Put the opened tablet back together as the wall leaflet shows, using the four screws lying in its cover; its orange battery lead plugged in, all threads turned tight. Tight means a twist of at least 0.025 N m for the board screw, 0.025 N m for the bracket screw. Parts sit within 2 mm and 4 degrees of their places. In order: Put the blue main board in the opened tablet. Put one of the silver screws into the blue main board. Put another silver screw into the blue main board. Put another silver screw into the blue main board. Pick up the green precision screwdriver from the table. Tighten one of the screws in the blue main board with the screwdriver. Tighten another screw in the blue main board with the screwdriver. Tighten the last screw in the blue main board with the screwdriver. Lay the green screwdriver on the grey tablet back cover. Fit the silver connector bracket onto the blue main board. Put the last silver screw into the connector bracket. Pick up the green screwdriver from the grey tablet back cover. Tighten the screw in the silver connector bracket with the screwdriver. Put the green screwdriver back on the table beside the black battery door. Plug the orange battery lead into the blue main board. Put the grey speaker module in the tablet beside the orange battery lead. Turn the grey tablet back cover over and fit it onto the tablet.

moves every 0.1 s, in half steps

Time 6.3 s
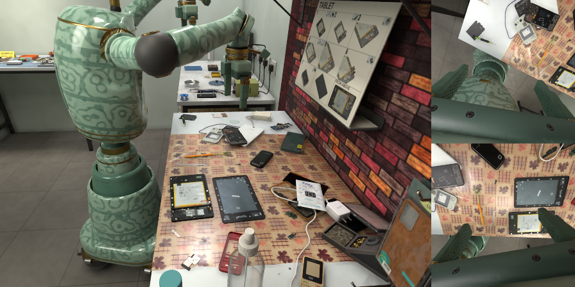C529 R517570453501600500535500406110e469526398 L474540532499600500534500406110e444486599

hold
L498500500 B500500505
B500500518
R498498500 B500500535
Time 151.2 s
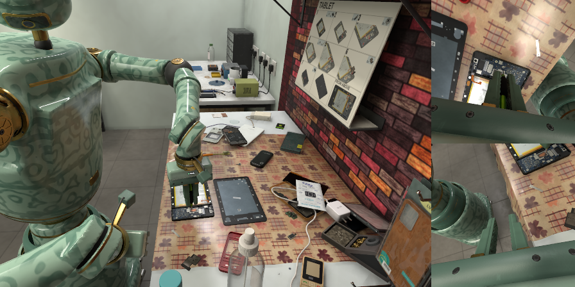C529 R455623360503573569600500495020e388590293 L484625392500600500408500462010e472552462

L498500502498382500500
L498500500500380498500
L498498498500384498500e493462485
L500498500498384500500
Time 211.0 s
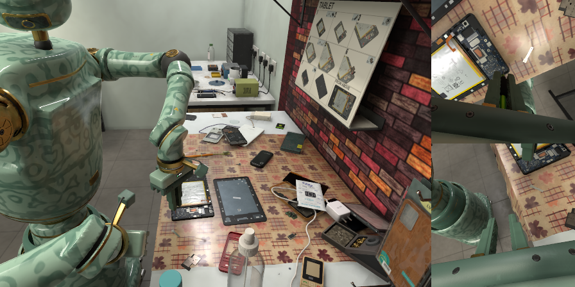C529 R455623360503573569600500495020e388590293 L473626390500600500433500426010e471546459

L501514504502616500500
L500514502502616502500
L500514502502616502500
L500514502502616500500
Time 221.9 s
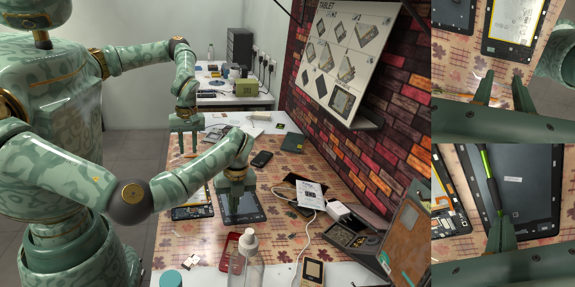C529 R515635399500600500599500517001e460586350 L478617443500600496401499485030e467543515

hold
hold
L498498500500500500500
R500500500500500500511
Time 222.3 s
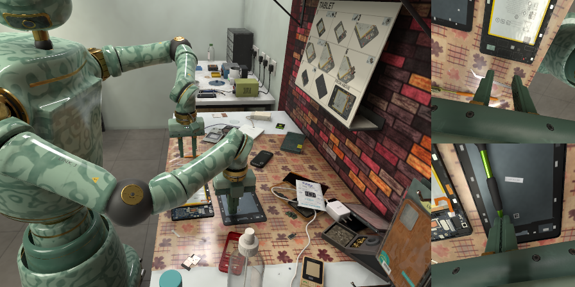C529 R515635399500600500599500517001e460586350 L478618444500600500401500484030e468543513

hold
hold
hold
hold
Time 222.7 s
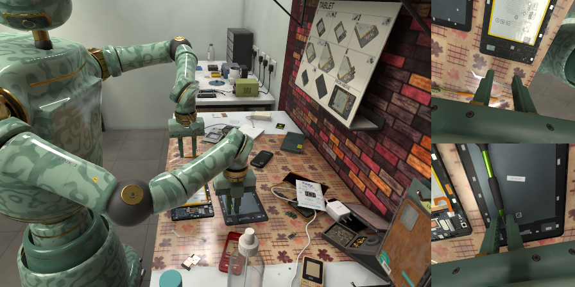C529 R515635398500600500599500517012e460586350 L478618444500600500401500484030e468543513

hold
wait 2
R500484500500500500512
R491468497500498500500
R454452477500480500500
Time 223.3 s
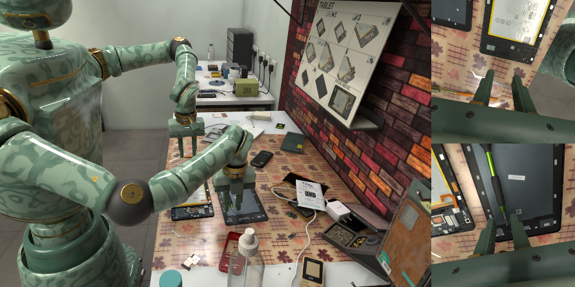C529 R513631398500600500598500519024e461585349 L478618444500600500401500484030e468543513

R410450456500460500500
R377462439500446502500
R363480433498442502500
R366492435499442504500e441508396
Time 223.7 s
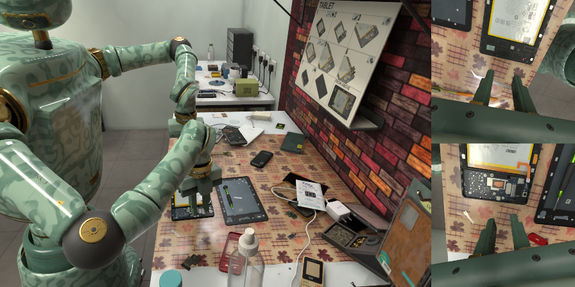C529 R488624385502600500584498554024e453585327 L478618444500600500401500484030e468543513

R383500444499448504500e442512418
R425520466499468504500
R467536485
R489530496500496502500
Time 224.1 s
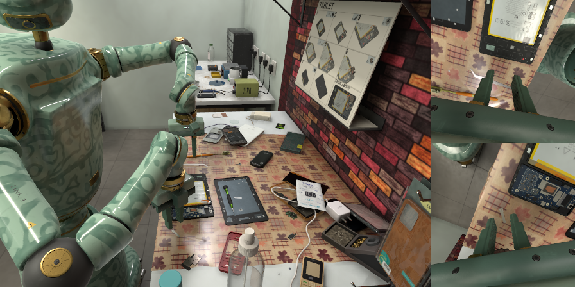C529 R475629379500600500572500569024e443589316 L478618444500600500401500484030e468543513

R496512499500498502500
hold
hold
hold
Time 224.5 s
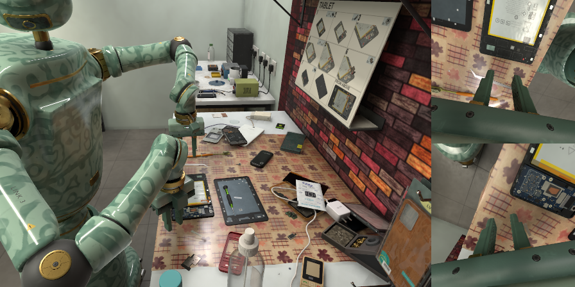C529 R475630379500600500572500570024e442590316 L478618444500600500401500484030e468543513

hold
R526500500500486500500
R553500500500472500500
R565500500500466500500
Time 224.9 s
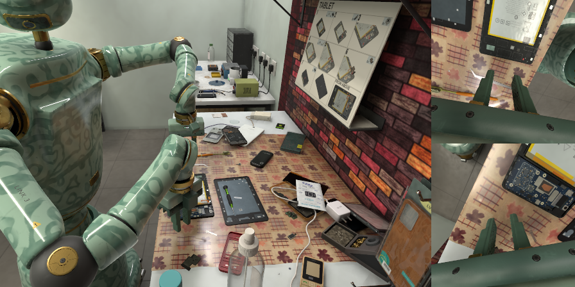C529 R482630379499600500562500578024e444591318 L478618444500600500401500484030e468543513

R559500501500468500500e514514534
R536500500500480498500e508512523
R512500502500492498500
R502500500
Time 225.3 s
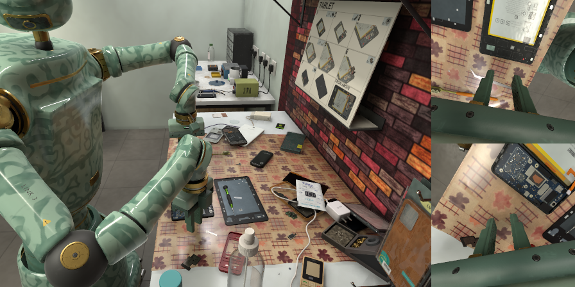C529 R489630379500600500552500585024e446592323 L478618444500600500401500484030e468543513

hold
R502500500
R520500501500494500500
R538502500500488500500
R547504501500484500500
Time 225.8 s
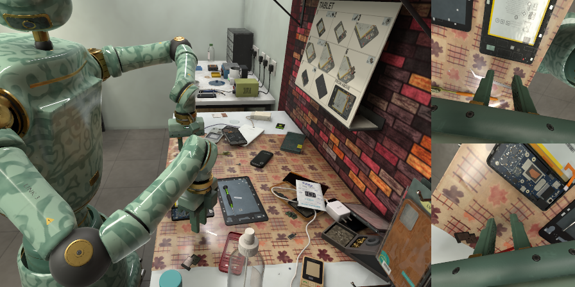C529 R493631379500600500548500588024e447593325 L478618444500600500401500484030e468543513

R544506499500486500500
R528502499500490500500
hold
R500498500
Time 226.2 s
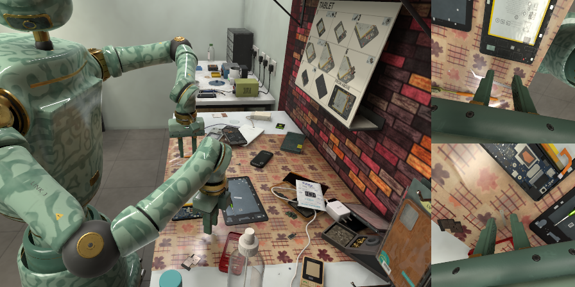C529 R499632379499600500542501591024e449593329 L478618444500600500401500484030e468543513

hold
R500500500502500498476
R504506497
R507510495
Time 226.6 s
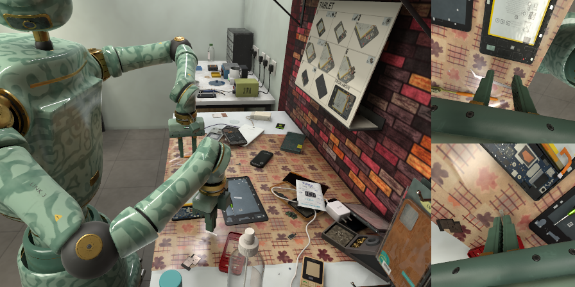C529 R500632379500600500542500591000e449594329 L478618444500600500401500484030e468543513

R506514497
R502514500
R498512500
R498508500
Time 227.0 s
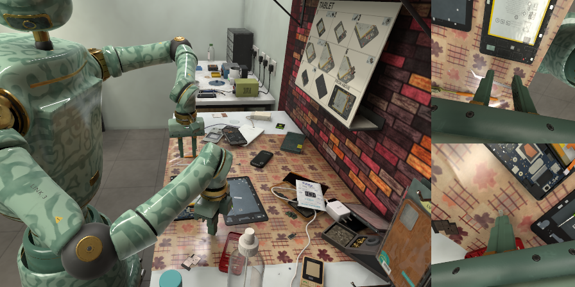C529 R500635378500600500542500591000e448595330 L478618444500600500401500484030e468543513

R498506500
hold
hold
R495502493
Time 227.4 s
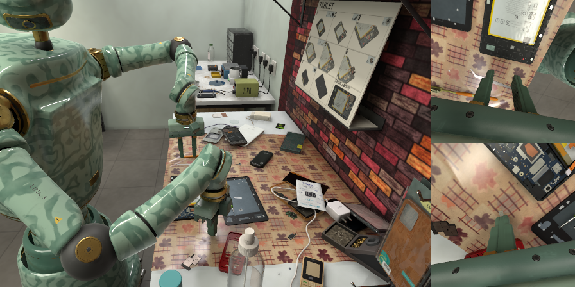C529 R500636378500600500542499591000e448596330 L478618444500600500401500484030e468543513

R492502485e489506492
R491502479
R490502477
R490502477
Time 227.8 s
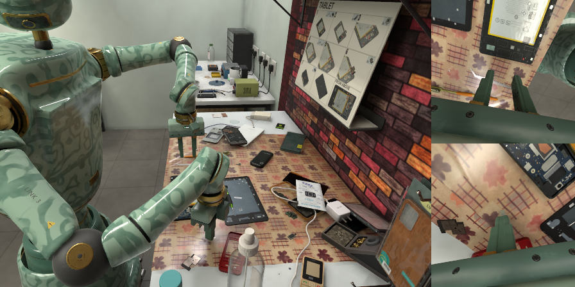C529 R499636374501600501542499591000e445596327 L478618444500600500401500484030e468543513

R491502479498498500500
R492502485498488500500
R495502493498474500500
R498502498500466502500
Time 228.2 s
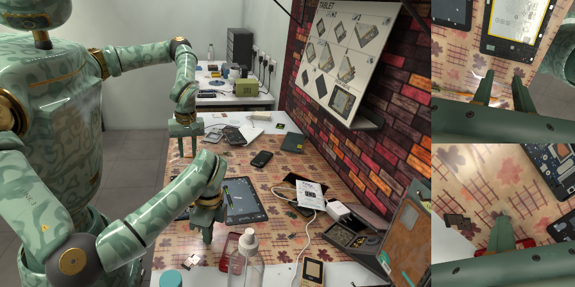C529 R498636372501600500531500595000e444597325 L478618444500600500401500484030e468543513

R498502498500464502500
R498502498500462500500
R498502500500462500500
R498502500500462500500e497512509
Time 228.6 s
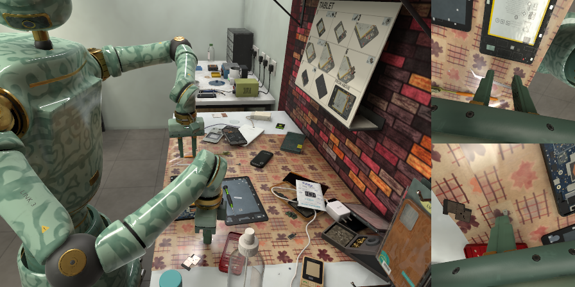C529 R498636372500600500504500600000e443597325 L478618444500600500401500484030e468543513

R498502500500464500500
R500502500500478500500
R500502500
R500502500498498500500
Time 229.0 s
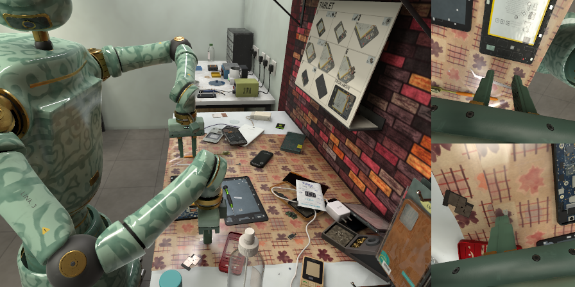C529 R497636372500600500491500600000e443599326 L478618444500600500401500484030e468543513

hold
hold
R500496500
R500490500
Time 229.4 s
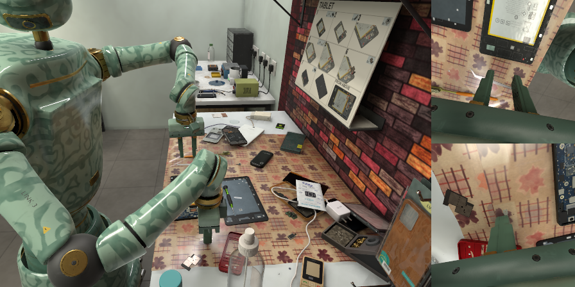C529 R497635372500600500490500600000e443598326 L478618444500600500401500484030e468543513

hold
hold
R498498500
hold
R498498502500500500520
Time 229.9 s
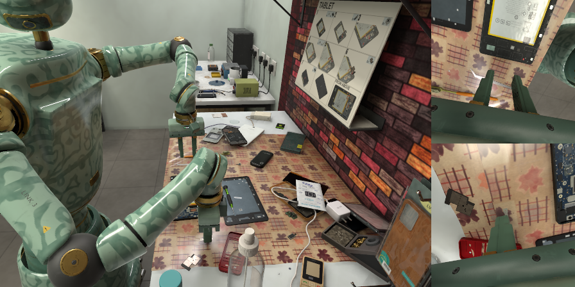C529 R497634372500600500490500600000e444598326 L478618444500600500401500484030e468543513

R499494508
R498490512
hold
hold
